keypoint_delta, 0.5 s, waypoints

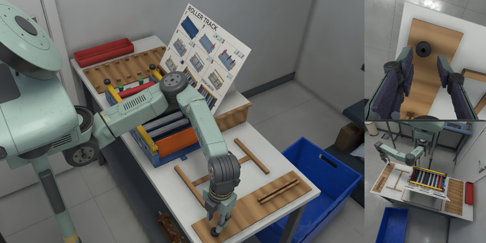R 116 988 613, -1 100 1, -73 -1 69, 35. Base. Camera 1076, 1 68 73, 100 -1 0

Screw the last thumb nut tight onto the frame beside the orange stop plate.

R502553500502499499502500498 B500500500
